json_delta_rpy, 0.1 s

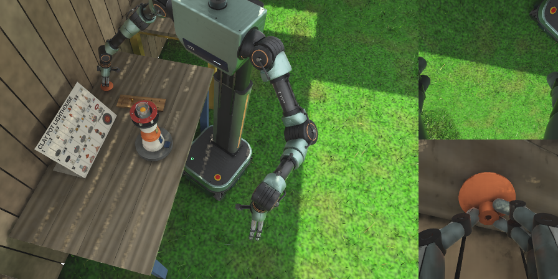R 263 -687 69, 21 -19 -96, 66 75 0, 13, tips 0 -17 146, 12 13 146, -12 12 147. L 466 510 339, 1 -1 -100, -83 -56 0, 126, tips 0 79 143, 12 -78 144, -12 -78 144. Base. Camera 808 555 1444, -39 -31 -87, -62 78 0

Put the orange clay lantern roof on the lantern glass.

{"right": {"position": {"x": -1.0, "y": 0.0, "z": 3.8}, "rotation": {"roll": 0.5, "pitch": 0.2, "yaw": 0.3}, "grip": 0.00}}
